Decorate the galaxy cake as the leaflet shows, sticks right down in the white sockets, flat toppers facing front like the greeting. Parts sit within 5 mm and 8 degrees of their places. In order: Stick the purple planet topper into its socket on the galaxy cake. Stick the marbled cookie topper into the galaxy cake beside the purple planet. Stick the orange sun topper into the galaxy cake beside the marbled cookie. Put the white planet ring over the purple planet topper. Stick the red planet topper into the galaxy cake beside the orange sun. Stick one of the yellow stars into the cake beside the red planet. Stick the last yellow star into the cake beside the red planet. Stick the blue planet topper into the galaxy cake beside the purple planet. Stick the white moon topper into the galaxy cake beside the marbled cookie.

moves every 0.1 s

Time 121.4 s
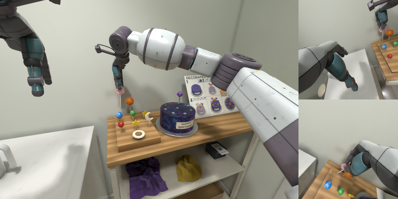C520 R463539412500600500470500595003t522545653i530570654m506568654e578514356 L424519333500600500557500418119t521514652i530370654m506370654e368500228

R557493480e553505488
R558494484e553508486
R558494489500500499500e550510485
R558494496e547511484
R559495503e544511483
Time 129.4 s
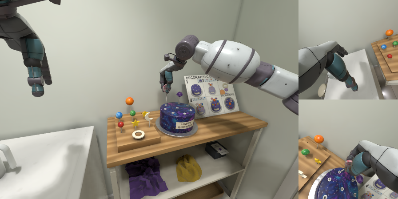C520 R527546416500600504462496593003t522546653i530570654m506568654e631531335 L424519333500600500557500418119t521514652i530370654m506370654e368500228

hold
hold
hold
R499505500
R499510500
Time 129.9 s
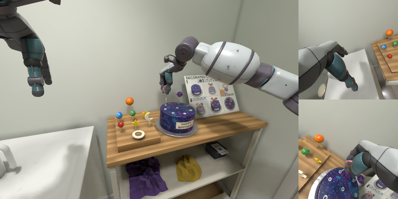C520 R527548416500600505462496593003t522546653i530570654m506568654e631532335 L424519333500600500557500418119t521514652i530370654m506370654e368500228

R500513500
R500512500
R500512500
R500510500
R500506500
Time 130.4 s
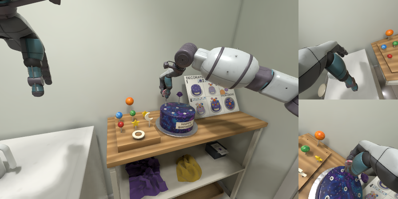C520 R527554416500600504462496593003t522546653i530570654m506568654e632533334 L424519333500600500557500418119t521514652i530370654m506370654e368500228

hold
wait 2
R500501500t500505499i500497499m500498500
Rt500501500i500499500m500499500
R500502500t500499500i500501500m500501500
Ri500501500
